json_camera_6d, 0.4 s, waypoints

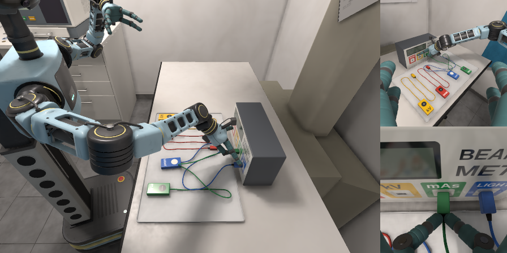R 166 83 765, 67 55 50, 0 67 -74, 112, tips 19 -92 115, 19 92 115, -19 8 131, -19 -9 130. L -263 -408 796, 62 71 -34, -73 37 -57, 112, tips 19 66 131, 19 -66 131, -19 -66 131, -19 66 131. Base. Camera 1457, 1 -74 -67
{"right": {"position": [0.166, 0.083, 0.765], "rotation": [0.742, -0.497, -0.450, -0.001, 0.670, -0.742], "gripper": 0.112, "thumb": [0.019, -0.092, 0.115], "index": [0.019, 0.092, 0.115], "middle": [-0.019, 0.008, 0.131], "ring": [-0.019, -0.009, 0.130]}, "left": {"position": [-0.263, -0.408, 0.796], "rotation": [0.277, -0.599, -0.751, -0.734, 0.373, -0.568], "gripper": 0.112, "thumb": [0.019, 0.066, 0.131], "index": [0.019, -0.066, 0.131], "middle": [-0.019, -0.066, 0.131], "ring": [-0.019, 0.066, 0.131]}, "base": [0.000, 0.000, 0.000]}

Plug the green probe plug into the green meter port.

{"right": {"position": [0.166, 0.083, 0.765], "rotation": [0.728, -0.512, -0.455, 0.012, 0.673, -0.739], "gripper": 0.112, "thumb": [0.019, -0.092, 0.115], "index": [0.019, 0.092, 0.115], "middle": [-0.019, 0.002, 0.128], "ring": [-0.019, -0.001, 0.129]}, "left": {"position": [-0.261, -0.407, 0.796], "rotation": [0.278, -0.598, -0.751, -0.734, 0.372, -0.568], "gripper": 0.112, "thumb": [0.019, 0.066, 0.131], "index": [0.019, -0.066, 0.131], "middle": [-0.019, -0.066, 0.131], "ring": [-0.019, 0.066, 0.131]}, "base": [0.000, 0.000, 0.000]}
